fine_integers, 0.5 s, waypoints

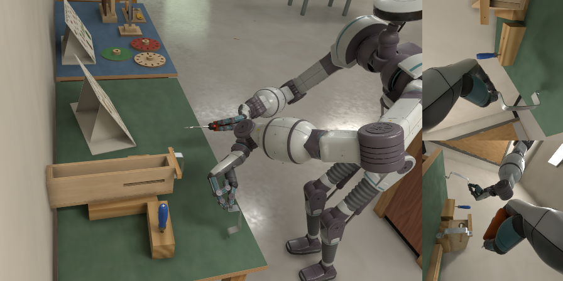R 704 -30 999, 98 16 -14, -7 85 52, 36, tips 26 30 154, 30 87 155, 5 85 154. L 776 366 973, -5 82 -56, -100 -7 0, 0, tips 23 -50 153, 27 -65 154, 9 -56 79. Base. Camera 1146 1197 1888, -26 -76 -60, -97 23 13
70421,-3002,99932,3319,17051,5258,3552,2647,3043,15367,3011,8730,15505,474,8539,15395,77574,36635,97324,-16966,15878,8952,0,2332,-4985,15273,2650,-6549,15444,889,-5573,7889,0,0,0

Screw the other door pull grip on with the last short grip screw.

70401,-3006,100009,3323,17066,5256,2031,2702,5858,14563,2959,6933,15025,515,7863,15130,77565,36282,95718,-17010,15920,8913,49,2888,-6709,14656,2774,-4904,14746,891,-5582,7890,-12,1,2
